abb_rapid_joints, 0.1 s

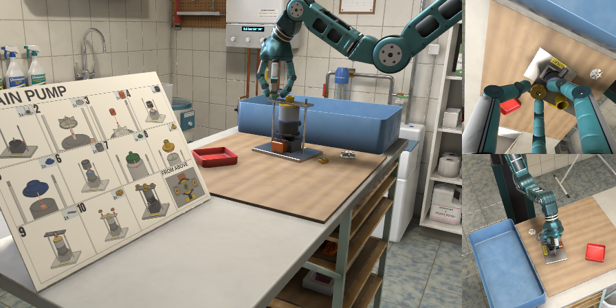R joints -19 39 83 -9 -83 -168, 604 167 177, 0 0 -100, -100 -9 0, 33, tips 0 -25 152, 21 12 153, -22 12 153. Torso joints 812. Base. Camera -195 1160 371, 67 -68 -29, -71 -70 2
MoveAbsJ [-19.5,38.6,82.8,-9.1,-82.6,-167.6], vmax, fine, tool0;
g_MoveTo 32.9;
Set_thumb [0.0,-24.8,152.5];
Set_index [21.3,12.3,153.0];
Set_middle [-21.6,12.5,152.9];
Set_torso [812.0];
Set_base [0.0,0.0,0.0];

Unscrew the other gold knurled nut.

MoveAbsJ [-22.6,40.9,78.3,-24.7,-87.1,-145.2], vmax, fine, tool0;
g_MoveTo 33.3;
Set_thumb [0.0,-24.8,152.4];
Set_index [20.6,12.0,152.9];
Set_middle [-21.0,12.2,152.8];
Set_base [-0.1,0.0,0.0];
